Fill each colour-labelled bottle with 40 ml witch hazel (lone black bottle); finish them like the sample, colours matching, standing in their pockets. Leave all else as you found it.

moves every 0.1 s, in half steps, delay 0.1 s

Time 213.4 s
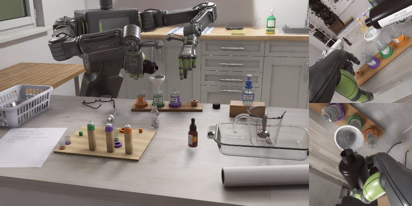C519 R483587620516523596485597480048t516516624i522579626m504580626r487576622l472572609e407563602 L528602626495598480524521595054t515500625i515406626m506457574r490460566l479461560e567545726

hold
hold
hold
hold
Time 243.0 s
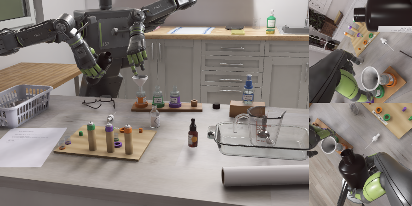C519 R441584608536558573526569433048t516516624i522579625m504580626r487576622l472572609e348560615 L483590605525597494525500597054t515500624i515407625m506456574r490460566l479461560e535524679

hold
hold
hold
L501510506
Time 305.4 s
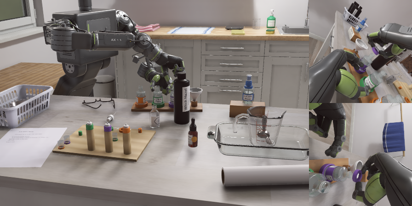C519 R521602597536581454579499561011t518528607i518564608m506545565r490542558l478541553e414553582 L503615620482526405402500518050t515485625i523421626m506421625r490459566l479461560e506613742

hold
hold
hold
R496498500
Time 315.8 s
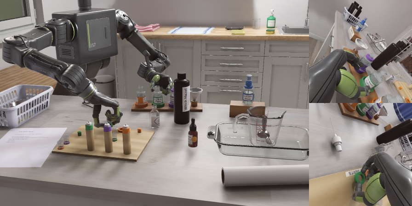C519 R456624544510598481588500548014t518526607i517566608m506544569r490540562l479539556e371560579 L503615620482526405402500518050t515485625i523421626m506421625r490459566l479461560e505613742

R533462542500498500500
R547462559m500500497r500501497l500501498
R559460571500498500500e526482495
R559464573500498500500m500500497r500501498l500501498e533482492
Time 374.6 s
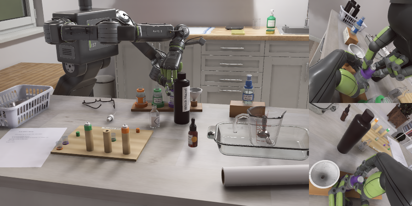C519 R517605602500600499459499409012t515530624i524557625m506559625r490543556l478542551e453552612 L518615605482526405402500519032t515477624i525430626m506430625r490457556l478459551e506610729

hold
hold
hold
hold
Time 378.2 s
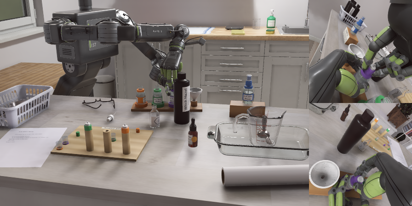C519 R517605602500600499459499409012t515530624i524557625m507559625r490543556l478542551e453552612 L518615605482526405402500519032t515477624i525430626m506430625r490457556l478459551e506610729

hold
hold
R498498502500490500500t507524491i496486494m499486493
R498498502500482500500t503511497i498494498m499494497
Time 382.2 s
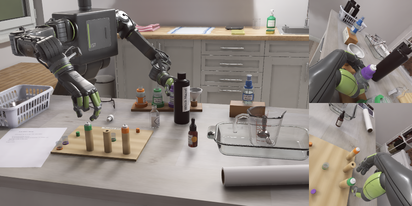C519 R443598505500600500588500453036t515521624i524573626m507573625r490540566l478539560e380554577 L517615605482526405402501519032t515477624i525430626m506430625r490457556l478459551e506610729

R499496504500500500500
hold
hold
hold
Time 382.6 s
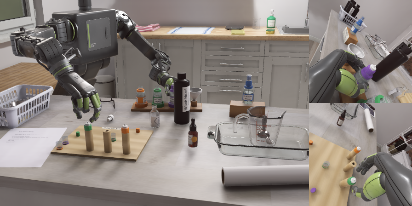C519 R443599505500600500588500453036t515521624i524573626m507573625r490540566l478539560e380554577 L517615605482526405402501519032t515477624i525430626m506430625r490457556l478459551e506610729

hold
hold
hold
hold
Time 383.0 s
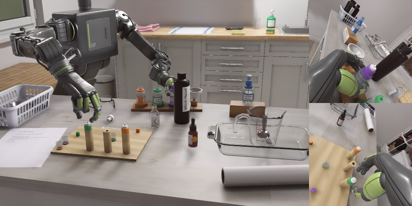C519 R443599505500600500588500453036t515521624i524573626m507573625r490540566l478539560e380554577 L517615605482526405402501519032t515477624i525430626m506430625r490457556l478459551e506610729

hold
hold
hold
hold
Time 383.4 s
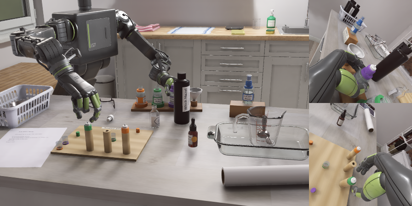C519 R443599505500600500588500453036t515521624i524573626m507573625r490540566l478539560e380554577 L517615605482526405402501519032t515477624i525430626m506430625r490457556l478459551e506610729

R501504506
R501512506
R499522506
R499528506
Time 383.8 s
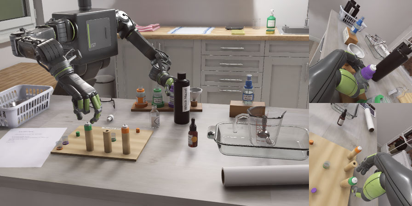C519 R443600506500600500588500453036t515521624i524573626m507573625r490540566l478539560e380554577 L517615605482526405402501519032t515477624i525430626m506430625r490457556l478459551e506610729

R499524504
R499516504
hold
Lt503475493
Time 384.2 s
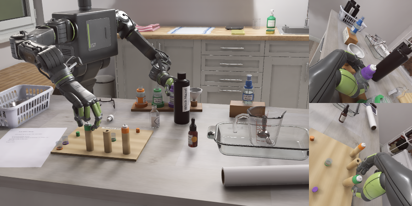C519 R443606506500600500588500453036t515521624i524573626m507573625r490540566l478539560e379557577 L517615605482526405402501519032t515477624i525430626m506430625r490457556l478459551e506610729

hold
hold
hold
hold
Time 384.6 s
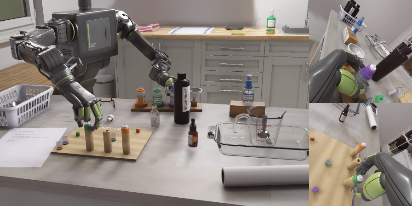C519 R443606506500600500588500453036t515521624i524573626m507573625r490540566l478539560e379557577 L517615605482526405402501519032t515477624i525430626m506430625r490457556l478459551e506610729

R500496504
hold
hold
hold
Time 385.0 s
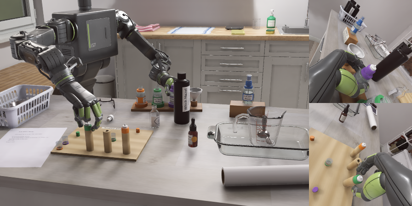C519 R443606506500600500588500453036t515521624i524573626m507573625r490540566l478539560e379557577 L517615605482526405402501519032t515477624i525430626m506430625r490457556l478459551e506610729

hold
hold
hold
hold
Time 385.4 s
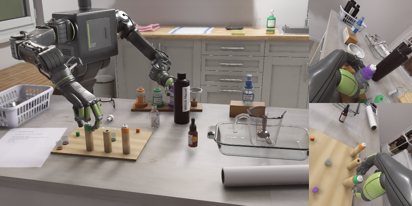C519 R443606506500600500588500453036t515521624i524573626m507573625r490540566l478539560e379557577 L517615605482526405402501519032t515477624i525430626m506430625r490457556l478459551e506610729

hold
hold
hold
hold
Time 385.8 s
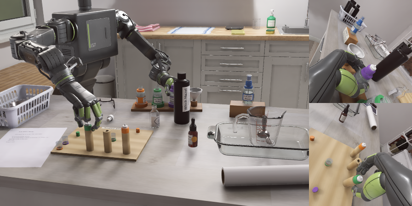C519 R443606506500600500588500453036t515521624i524573626m507573625r490540566l478539560e379557577 L517615605482526405402501519032t515477624i525430626m506430625r490457556l478459551e506610729

hold
hold
hold
hold
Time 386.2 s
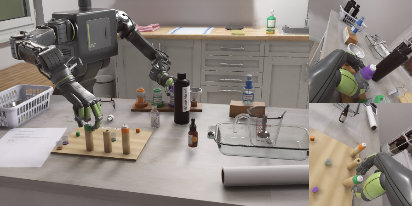C519 R443606506500600500588500453036t515521624i524573626m507573625r490540566l478539560e379557577 L517615605482526405402501519032t515477624i525430626m506430625r490457556l478459551e506610729

Rt500505500i500495500m500495500 L498496502t502485497i498509498m500508498
R499496504498498500500 L499496504t500497500i500502500m500501500
Rt500505500i500494500 Lt500502500i500498500m500498500
Rt500505500i500494500m500495500 Lt500503500i500496500m500496500
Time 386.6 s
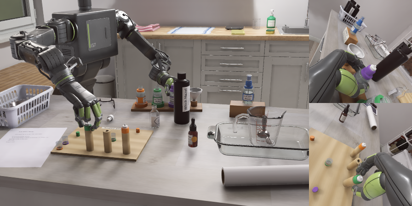C519 R443606506500600500589500454030t515524624i524569626m507569625r490540566l478539560e379557577 L517615605482526405402501519033t515478625i524430626m506429626r490457556l478459551e506610729

Rt500504500i500494500 L498496502498498500500t501507499i500491499m500493499r500501501l500501501
R500496504500498500500t500504500i500494500m500495500 L500496504t501509500i499489499m500491500r500501502l501503503
Rt500504500i500494500m500495500 L502498516t500505500i499494499m500495500r500502506l501502505
Rt500504500i500499500m500495500 L506498530i499499500r500501504
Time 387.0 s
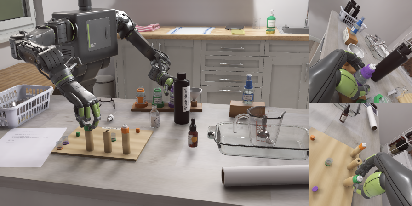C519 R443606506500600500589500454019t515529625i524563626m507564625r490540566l478539560e379557577 L517615605483526405402501518048t515484624i524421626m506422625r490458557l478460552e506610729

R499486504t500501499i500498499m499500500 L510498547
R499470504t500509497i499495498m499497498r500500499l501501499e506484499 L507496560r500502503l500500502e513494553
R499444504t501516495i498491497m499494497r500500497l501501497 L487486556i500501500r500502503
R500420504t501515496 L463478545r500501503l500500502
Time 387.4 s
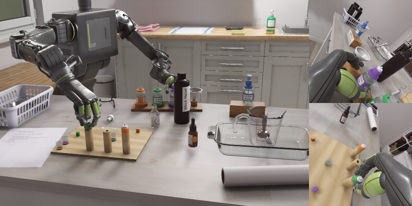C519 R443604506499600500589500455017t515530624i524561626m506562625r490540566l478539560e379555577 L519615614483526405402501518051t515486625i524420626m506420626r490460562l479461556e507610738

R501406506r500500497l501500497 L441490527
R506402513500498500500m500493497r500500497l501500498 L429506513r500499501l501500502e476524501
R521418540500488500500t502514496l501500498 L442512505500502502500r500499501e479520494
R538442566500478500500i499492497r500500497l500500498 L468512504r500499501e486514498
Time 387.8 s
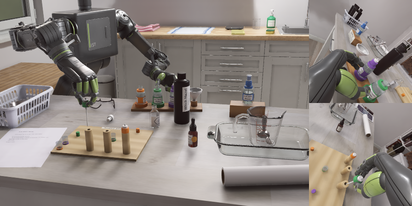C519 R444585507500600500589500455014t515532624i524560625m506562625r490540562l479540556e381548578 L507614620483526405402501518051t515486625i524421626m506420626r490461564l478461558e504613743

R549468585500472500500l500500498 L487508506r500500501
R554488592500470500500t502515495i499491497r500501497l500500498 Lr500500501
R552500594500470500500t502516495m500492497l500501498e496498499 L500498502
R554500594502470500500t502518494i498491497r500501498l500501498e498496502
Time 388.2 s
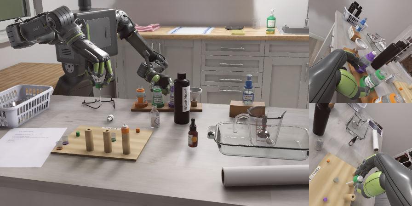C519 R454577523500600499596500473014t515531624i524560625m506562625r490540559l479540553e378547578 L503615621482526405402500519051t515486625i524421626m506420626r490460566l479461559e502615743

R552498592502472500500t502518494i498490497r500501498
R554498594502472500500m500491496l500501499
R554498594500470500500r500501499
R554496596500470500500
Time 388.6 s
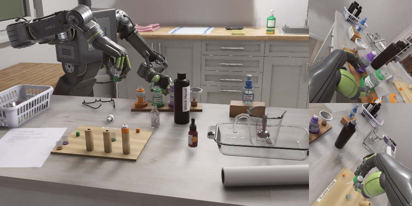C519 R466578543500600500600500495013t515532624i525559625m506562625r490541557l478541551e379546578 L503616620482526405402500519051t515486625i524421626m506420626r490460566l479461559e502615743

R554498594502470500500e534496498
R554496594502470500500r499502499e540494499
R554496594500470500500e544494501
R552498594500470500500e547494502
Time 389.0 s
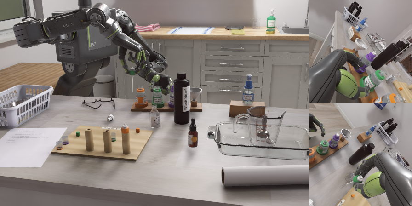C519 R478578563500600500598500518013t515532624i525559625m507562625r490542556l478541551e386546578 L503616620482526405402500519051t515486625i524421626m506420626r490460566l479461559e502615743

R552496594500472500500e551494504
R554498594500472500500e559496507
R554498594502470500500e561498509
R551498588502470500500e564498512
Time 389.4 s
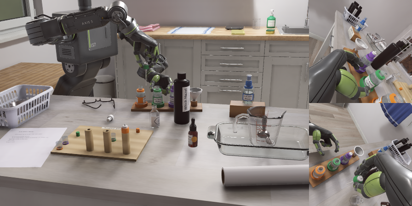C519 R490578583499600499592501539013t515532624i525559625m507562625r490543556l478542551e397544578 L503616620482526405402500519051t515486625i524421626m506420626r490460566l479461559e503615743

R544502577500472498500e558500513
R532510561500476500500e548506512
R521510540500484500500e529506509
R511516523502492500500
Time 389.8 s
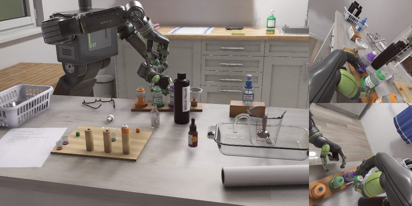C519 R500579600499600499582501558013t515532624i525559625m507562625r490543556l478542551e409544581 L503616620482526405402500519051t515486625i524421626m506420626r490460566l479461559e502616743

R503512510502496498500
hold
hold
hold
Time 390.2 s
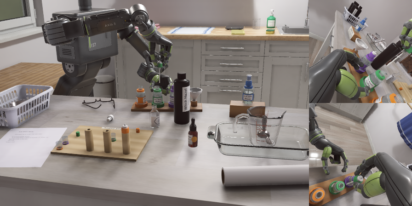C519 R502581602500600500579500561013t515532624i525559625m507562625r490543556l478542551e411546581 L503616620482526405402500519051t515486625i524421626m506420626r490460566l479461559e502615743

hold
hold
hold
hold
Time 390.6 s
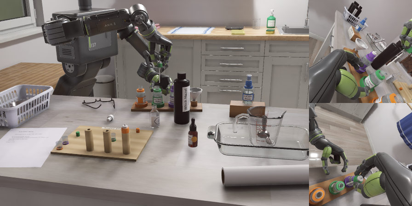C519 R502581602500600500579500561013t515532624i525559625m507562625r490543556l478542551e411546581 L503616620482526405402500519051t515486625i524421626m506420626r490460566l479461559e502615743

hold
R498498502t503518494i497490496
hold
hold
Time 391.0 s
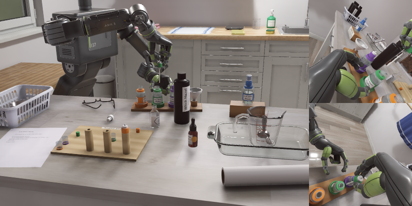C519 R502581602500600500579500561013t515532624i525559625m507562625r490543556l478542551e411546581 L503616620482526405402500519051t515486625i524421626m506420626r490460566l479461559e502615743

hold
hold
hold
hold
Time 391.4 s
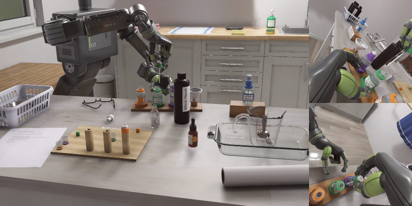C519 R502581602500600500579500561014t516532624i524559625m507562625r490543556l478542551e411546581 L503616620482526405402500519051t515486625i524421626m506420626r490460566l479461559e502615743

hold
hold
hold
hold
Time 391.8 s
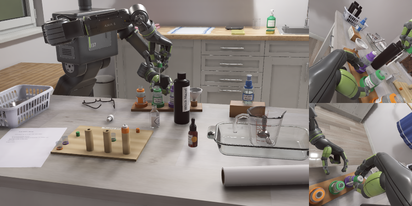C519 R502581602500600500579500561014t516532624i524559625m507562625r490543556l478542551e411546581 L503616620482526405402500519051t515486625i524421626m506420626r490460566l479461559e502615743

hold
hold
hold
hold
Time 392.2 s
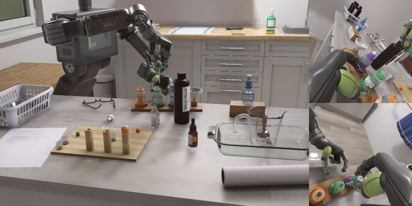C519 R502581602500600500579500561014t516532624i524559625m507562625r490543556l478542551e411546581 L503616620482526405402500519051t515486625i524421626m506420626r490460566l479461559e502615743

hold
hold
hold
hold
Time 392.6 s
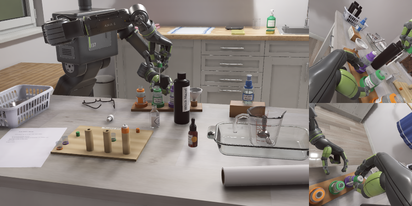C519 R502581602500600500579500561014t516532624i524559625m507562625r490543556l478542551e411546581 L503616620482526405402500519051t515486625i524421626m506420626r490460566l479461559e502615743

hold
hold
hold
hold
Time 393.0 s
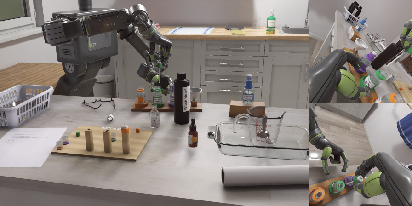C519 R502581602500600500579500561014t516532624i524559625m507562625r490543556l478542551e411546581 L503616620482526405402500519051t515486625i524421626m506420626r490460566l479461559e502615743

hold
hold
hold
hold
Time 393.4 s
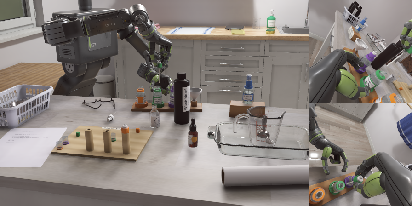C519 R502581602500600500579500561014t516532624i524559625m507562625r490543556l478542551e411546581 L503616620482526405402500519051t515486625i524421626m506420626r490460566l479461559e502615743

hold
hold
hold
hold
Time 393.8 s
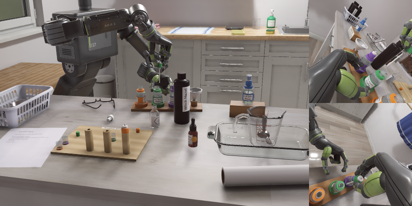C519 R502581602500600500579500561014t516532624i524559625m507562625r490543556l478542551e411546581 L503616620482526405402500519051t515486625i524421626m506420626r490460566l479461559e502615743

hold
hold
hold
hold
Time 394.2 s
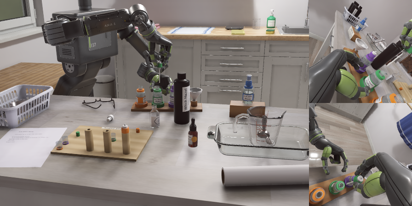C519 R502581602500600500579500561014t516532624i524559625m507562625r490543556l478542551e411546581 L503616620482526405402500519051t515486625i524421626m506420626r490460566l479461559e502615743

Rt501518494i498490497
hold
hold
hold
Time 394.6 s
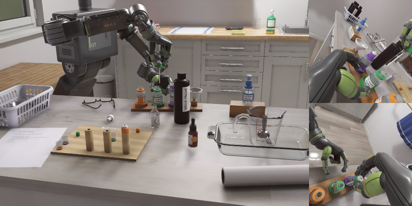C519 R502581602500600500579500561014t515532624i524560625m507562625r490543556l478542551e411546581 L503616620482526405402500519051t515486625i524421626m506420626r490460566l479461559e502615743

hold
hold
hold
hold
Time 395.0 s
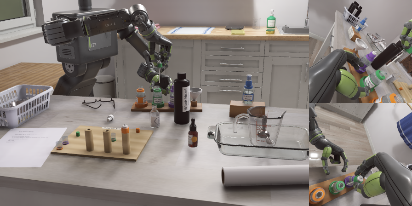C519 R502581602500600500579500561014t515532624i524560626m507562625r490543556l478542551e411546581 L503616620482526405402500519051t515486625i524421626m506420626r490460566l479461559e502615743

R494498503t502520493i498489496 L497498492
R488498503t502521493m499490496 L494498481
R486500504500500498500 L492498469
R487500506502500498500 L489498463
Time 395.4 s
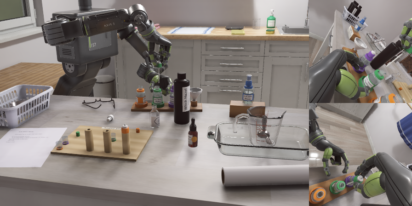C519 R501581602500600500579500561013t515532624i524559626m506562625r490543556l478542551e410546581 L503616618482526405402500519051t515486625i524421626m506420626r490460566l479461559e502616740

R491506505 L489498459e491500457
R496514502 L491498461e491498457
R500520502 L492498469e492498465
R500522504 L495498478498498498500e493498475
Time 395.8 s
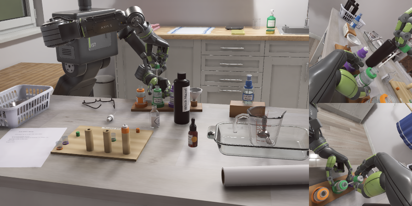C519 R499583602501600501579498561013t515532624i524559626m506562625r490543556l478542551e408547580 L500616609482526405402500519051t515486625i524421626m506420626r490460566l479461559e500616732

R499522504 L497498488e496498484
R499524504 L498498498500500500500e499500494
R499534504
R499544504
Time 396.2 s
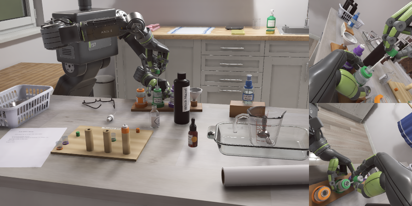C519 R499589602501600501579499561013t515532624i524559626m506562625r490543556l478542551e407549580 L500616605483525405402501518051t515486625i524421626m506421626r490460566l479461559e499616728

R500540502
R500528502
R498512502
R499502504
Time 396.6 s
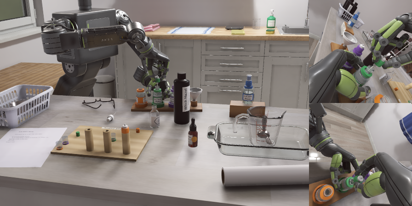C519 R499597602501600501579499561013t514532624i524559626m506562625r490543556l478542551e407554580 L500616606483526405402500518051t515486625i524421626m506421626r490460566l479461559e499616728

Lm500500499
hold
Ri497488495
hold
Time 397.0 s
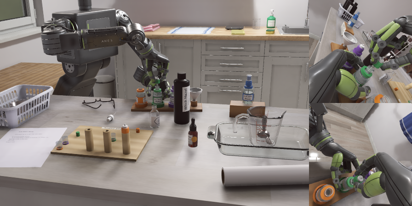C519 R499598603501600501579499561013t515532624i524559626m506562625r490543556l478542551e407554580 L500616606483526405402500518050t515486625i524421626m506421625r490460566l479461559e499616728

hold
Lm500499501
hold
hold
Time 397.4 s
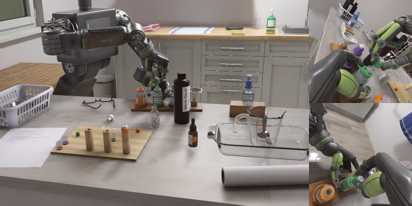C519 R499598603501600501579499561013t514532624i523559625m506562625r490543556l478542551e407554580 L500616606483526405402500518050t515486625i524421626m506421625r490460566l479461559e499616728

hold
Lm500499500
hold
hold
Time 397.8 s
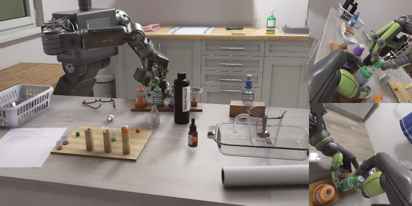C519 R499598603501600501579499561013t514532624i523559625m506562625r490543556l478542551e407554580 L500616606483526405402500518050t515486625i524421626m506421625r490460566l479461559e499616728

hold
hold
hold
hold
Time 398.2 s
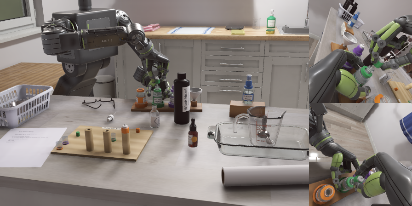C519 R499598603501600501579499561013t514532624i523559625m506562625r490543556l478542551e407554580 L500616606483526405402500518051t515486625i524421626m506421625r490460566l479461559e499616728

hold
hold
hold
hold
